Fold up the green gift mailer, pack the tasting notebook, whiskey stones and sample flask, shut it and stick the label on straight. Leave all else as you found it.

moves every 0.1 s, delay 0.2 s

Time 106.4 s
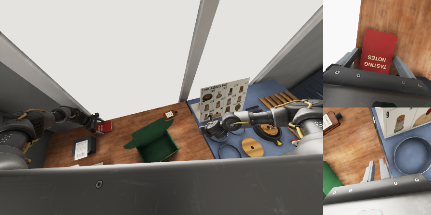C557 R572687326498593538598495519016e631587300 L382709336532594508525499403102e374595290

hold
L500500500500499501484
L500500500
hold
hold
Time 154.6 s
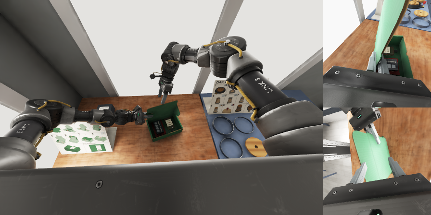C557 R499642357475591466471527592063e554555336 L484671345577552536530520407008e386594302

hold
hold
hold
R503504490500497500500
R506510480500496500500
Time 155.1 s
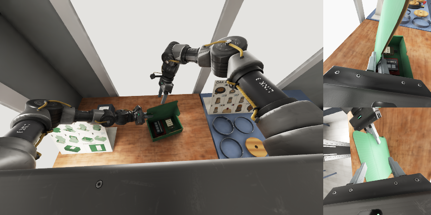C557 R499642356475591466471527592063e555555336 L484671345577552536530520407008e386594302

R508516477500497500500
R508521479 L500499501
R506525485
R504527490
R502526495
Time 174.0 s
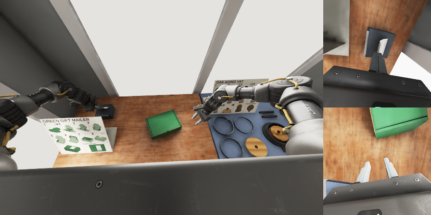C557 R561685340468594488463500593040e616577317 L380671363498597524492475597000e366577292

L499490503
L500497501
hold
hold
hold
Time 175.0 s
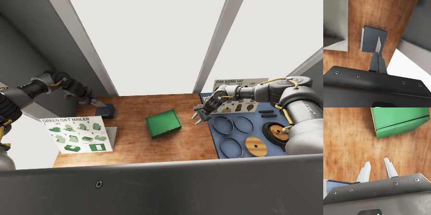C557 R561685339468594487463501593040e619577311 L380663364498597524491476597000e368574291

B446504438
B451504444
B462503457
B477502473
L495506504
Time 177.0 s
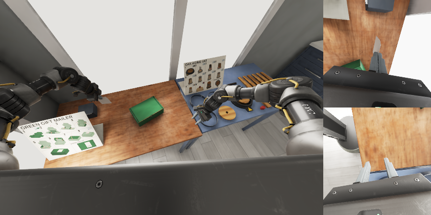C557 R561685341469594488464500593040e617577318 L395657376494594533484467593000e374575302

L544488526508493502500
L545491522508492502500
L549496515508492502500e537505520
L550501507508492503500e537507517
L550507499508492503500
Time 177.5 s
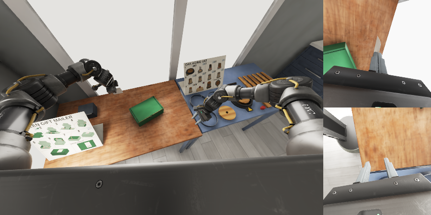C557 R561685341469594488464500593040e617577318 L419651390485588544472453584000e393577315

L547512491508492503500
L547514486507492504500
L546515484507493504500
L545516484507493504500
L545517483507492504500
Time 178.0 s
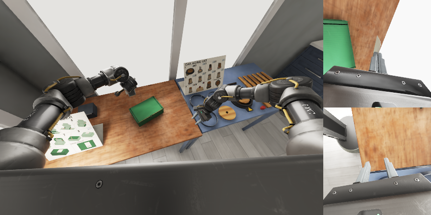C557 R561685341469594488464500593040e617577318 L446656387472580553464440571000e415587319

L543515484506493503500
L538513486506494503500
L525508490504496502500
L511504495502498501500
L503502499
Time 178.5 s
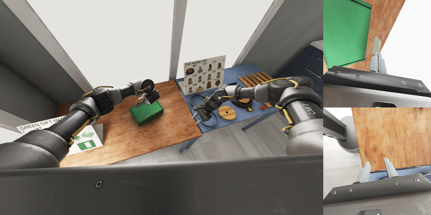C557 R561685340469594488464500593040e616577317 L468664379460571558460430559000e439596317

hold
hold
hold
L500510499
L500521498
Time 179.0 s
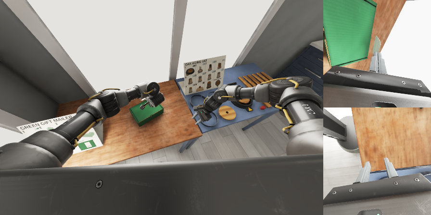C557 R561685340469594488464500593040e617577317 L470665379459571558459429558000e441597317

L502521495e505503498
L505516492
L508514489
L509514487
L508514488
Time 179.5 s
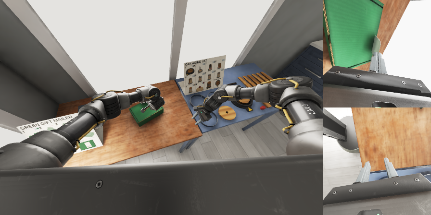C557 R561685340469594488464500593040e617577317 L471673377459570558459429558000e443598316

L507516489
L506518490
L506519491
L504516494
L502513497
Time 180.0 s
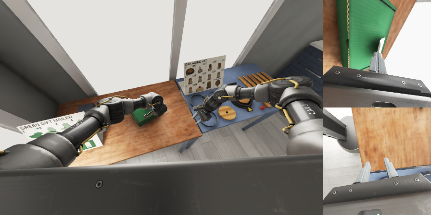C557 R561685340469594488464500593040e616577318 L476683370459571558459429558000e447604312

L501510498
L500506499500500500511
L500502499
L502498497
L508492488
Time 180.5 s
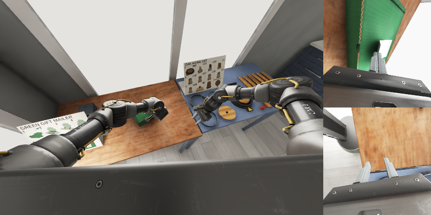C557 R561685340469594488464500593040e616577318 L476689369459570558460429558003e449605310

L513486481
L510488486
hold
hold
hold
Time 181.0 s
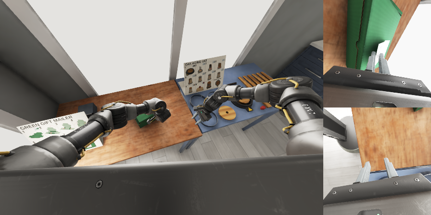C557 R561685341469594488464500593040e616577318 L480684363459570558460429558011e449607309

hold
hold
L503499495500500500509
L505498491
L507496487e504504496
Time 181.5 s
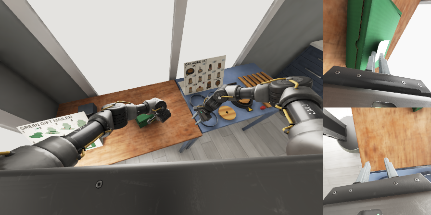C557 R561685340469594488464500593040e616577317 L481684363459570558460429558011e449608308

L508494486
L506495491
hold
hold
hold
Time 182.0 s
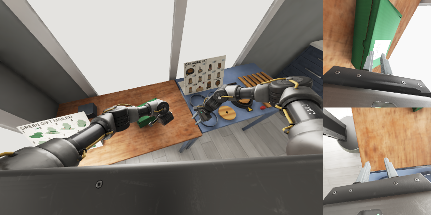C557 R561685341469594488464500593040e616577318 L484682358459570558459429558020e451610306

L495498506494504489516
L491496512488507479500
L487496515486508476500
L488498516485508475500
L489503520485508475500
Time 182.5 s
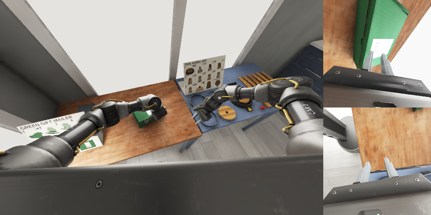C557 R561685341468594488464500593040e616577318 L481681362482585550450449570036e432605312

L490508524486507475500
L490513527486506475500
L489516529487505476500
L492517521492504484500
L496518509497502493500
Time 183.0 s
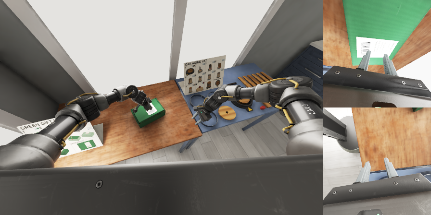C557 R561685341469594488464500593040e616577318 L475687375528593525446494584036e418600313

L499513502501500499500e507502500
L500505500505499502500
L502494496504500503500
L504485492502500501500
L505493490
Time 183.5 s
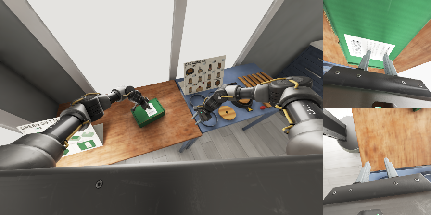C557 R561685341468594488464500593040e616577318 L474691376532591525447495585036e420601313

L506510489500500500500
L506514492498500499500
L503506497496500498500
L502494496496500498500
L505485492
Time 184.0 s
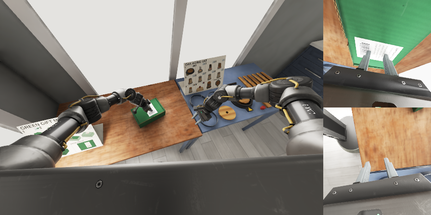C557 R561685341469594488464500593040e616577318 L477692372533591523447497585036e419602312

L506492490
L506509489
L504515491502500501500
L503507497504500502500
L502494499504500502500
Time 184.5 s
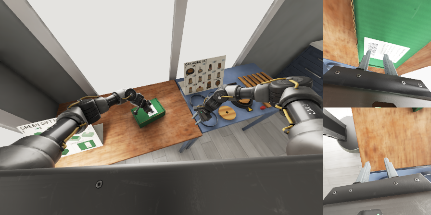C557 R561685341469594488464500593040e617577318 L480692367533591523447498585036e417604310

L501485498
L500485499
L500492499
L500498499
hold
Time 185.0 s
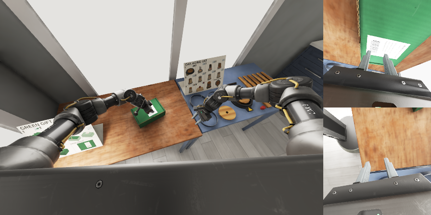C557 R561685341469594488464500593040e617577318 L481688366532591526447494584036e414603310

hold
L499487495
L499468488
L499459480e478485502
L500461472
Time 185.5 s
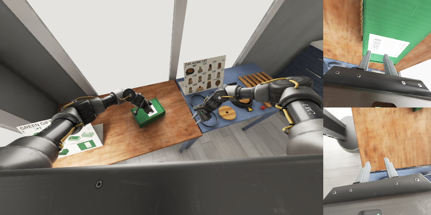C557 R561685340468594488464500593040e616577317 L480681364532591526447494584036e410602309

L501465467
L503467466
L503466466
L503467466e494484507
L502477475e497483508
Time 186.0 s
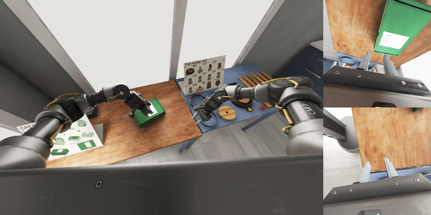C557 R561685341469594488464500593040e616577318 L481661347532591527447494584036e401596309

L500492490
L500499498
L500500500
hold
hold
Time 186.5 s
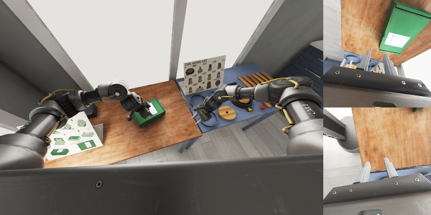C557 R561685340469594488464500593040e616577317 L482655341532591526447494584036e400592311

hold
hold
hold
hold
hold
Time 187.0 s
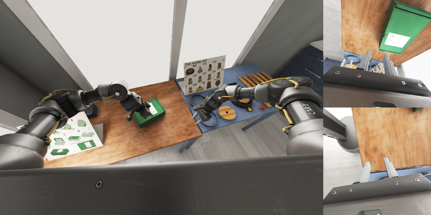C557 R561685341469594488464500593040e616577318 L482655341532591526447494584036e400592312

hold
hold
hold
hold
hold
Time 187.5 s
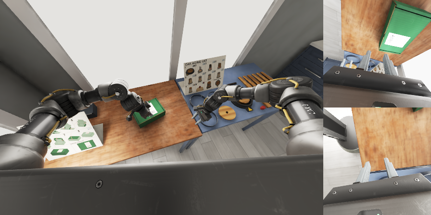C557 R561685341469594488464500593040e616577318 L482655341532591526447494584036e400592312

done
